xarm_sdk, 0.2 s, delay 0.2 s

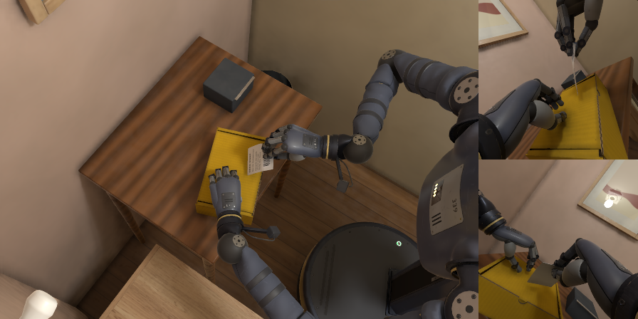R 493 -112 183, 70 6 -71, 71 5 71, 0, tips 15 39 124, 21 48 125, 4 53 125, -12 47 122, -28 49 109. L 579 -54 97, 19 -59 -78, -24 75 -62, 12, tips 16 -33 124, 21 -60 125, 4 -60 125, -12 -61 122, -28 -63 110. Base. Camera 493 411 1264, 6 -41 -91, -98 -21 3
right.set_servo_cartesian([492.9, -112.3, 182.9, 135.1, -0.3, 94.6])
right.set_gripper_position(0)
right.move_thumb(14.8, 38.8, 123.7)
right.move_index(20.7, 48.2, 124.9)
right.move_middle(3.6, 53.0, 125.1)
right.move_ring(-12.3, 46.8, 121.7)
right.move_little(-28.0, 49.1, 109.2)
left.set_servo_cartesian([578.6, -53.6, 97.4, -141.6, 0.2, -162.1])
left.set_gripper_position(106)
left.move_thumb(15.9, -33.2, 124.2)
left.move_index(20.9, -60.3, 125.4)
left.move_middle(4.0, -60.0, 125.0)
left.move_ring(-12.3, -61.4, 121.7)
left.move_little(-27.6, -63.2, 109.6)
base.move(0.0, 0.0, 0.0)

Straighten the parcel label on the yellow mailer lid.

right.set_servo_cartesian([494.0, -112.7, 181.9, 135.2, -0.3, 94.6])
right.move_thumb(17.0, 51.1, 118.8)
right.move_index(19.9, 40.4, 122.4)
right.move_middle(4.0, 51.1, 124.1)
right.move_ring(-12.3, 46.6, 121.7)
right.move_little(-27.9, 49.1, 109.2)
left.set_servo_cartesian([604.7, -65.7, 91.8, -141.9, 0.1, -162.2])
left.set_gripper_position(223)
left.move_thumb(15.9, -21.2, 126.6)
left.move_index(20.9, -60.5, 125.5)
left.move_middle(4.0, -60.2, 125.1)
left.move_ring(-12.3, -60.9, 121.6)
left.move_little(-27.6, -63.1, 109.6)
base.move(-0.1, 0.0, 0.0)
